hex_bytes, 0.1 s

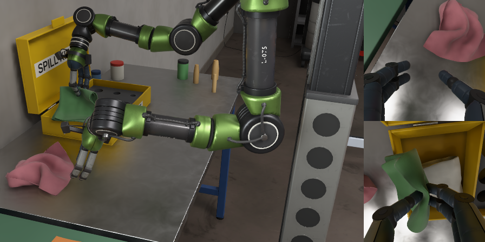R -326 558 1385, -1 100 0, 27 0 96, 2, tips 0 -10 145, 12 9 146, -12 8 146. L -246 612 989, -41 91 12, -12 -18 98, 46, tips 0 32 145, 12 -31 147, -12 -31 147. Base. Camera 713, 2 43 90, 100 -4 0

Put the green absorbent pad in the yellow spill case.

802877848800800800FFF800800800800800800800800800800800800800800800A28800800800800800800800800800800800800
